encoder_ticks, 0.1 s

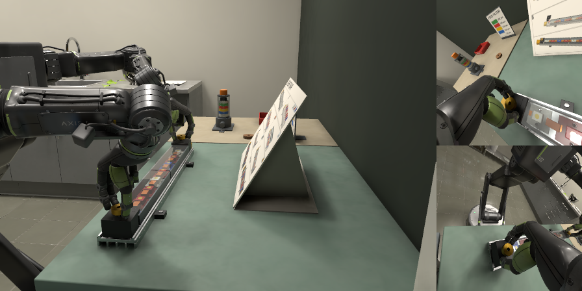R joints 85 43 -86 62 119 -107 -117, 480 -292 75, -1 -1 -100, -77 64 0, 36, tips 15 21 124, 23 72 125, 6 72 126, -10 41 66, -22 39 60. L joints 95 49 -103 116 55 -97 118, 478 258 72, 2 -1 -100, -65 -76 0, 36, tips 15 -21 124, 24 -72 125, 7 -73 125, -10 -40 66, -22 -39 59. Torso joints 383. Base. Camera 743 -874 368, -12 95 -28, 99 12 0
3014,2536,1065,2749,3400,826,717,36,15,21,124,23,72,125,6,72,126,-10,41,66,-22,39,60,3130,2610,877,3372,2678,948,3387,36,15,-21,124,24,-72,125,7,-73,125,-10,-40,66,-22,-39,59,383,0,0,2048

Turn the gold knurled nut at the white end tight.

3014,2534,1064,2745,3399,826,717,32,15,24,124,23,69,125,6,68,125,-10,41,66,-21,39,60,3130,2608,876,3368,2679,948,3384,32,15,-24,124,24,-69,125,7,-69,125,-10,-40,66,-21,-39,59,383,0,0,2048
